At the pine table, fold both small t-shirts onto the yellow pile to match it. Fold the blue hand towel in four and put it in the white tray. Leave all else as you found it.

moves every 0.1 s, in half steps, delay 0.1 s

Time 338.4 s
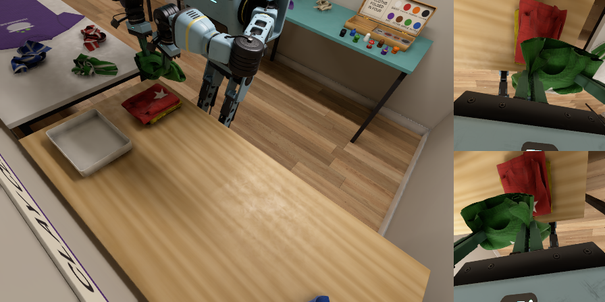C551 R427646491515598486429521568005e377583563 L449647471485598515429479567007e523598422

hold
hold
hold
hold
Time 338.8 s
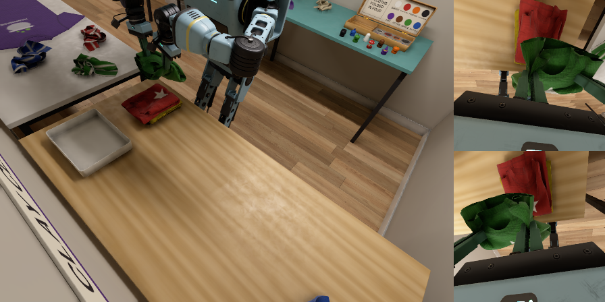C551 R427646491515598486429521568005e377583563 L449647471485598515429479567007e523598422

hold
hold
R498522498 L498522498
R493544497 L493544497
R493554495 L493554497
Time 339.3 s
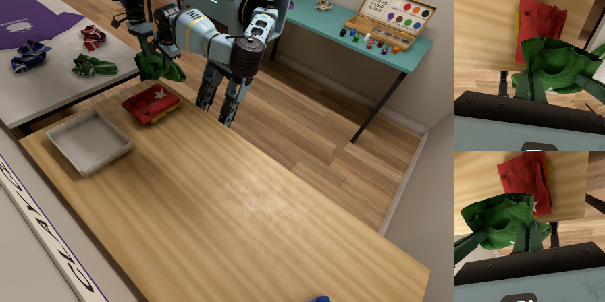C551 R426649491515598486429521568005e376585562 L449650471485598515429479567007e523601422

R493550495 L493550497
R493552497 L493552497498498500500
R493552497 L493552497
R493552497500498500500 L493552497
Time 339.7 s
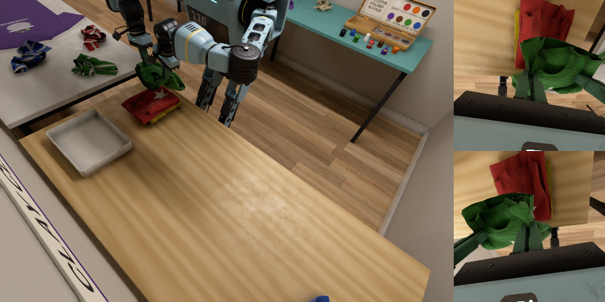C551 R425660490515598486429521568005e376592561 L448661470485598514429479567007e522607422

R493550495e501522494 L493550495
R493540493e501514494 L493540493
R493530493 L492528491
R493524493 L494524493
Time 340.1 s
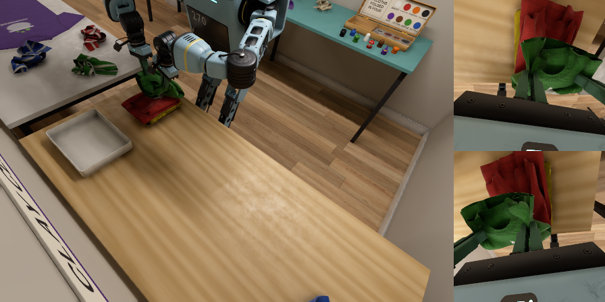C551 R423670489515598486429521567005e376596559 L446671469485598514429479567007e521611423

R492522491 L490522492e496504503
R487522486495500503500 L485520487496498503500e496502503
R481520479491500508500 L481520479493498506500e496504501
R479520478491500508500 L481520479491500508500
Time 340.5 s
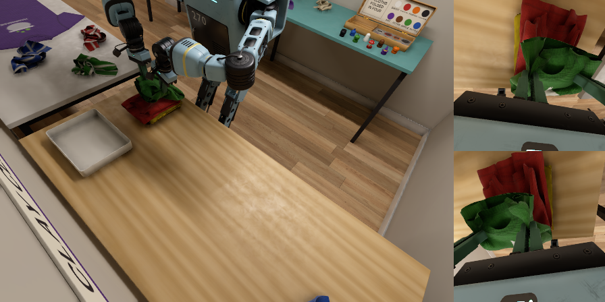C551 R421675486514598484428521567005e377598558 L443675467483598512429479567007e520612424

R480518480491498508500 L481518479491500508500
R484516483491498508500 L484516481493500507500
R489516488493500507500 L487518488493500507500
R490516490495500505500 L490516490493500506500
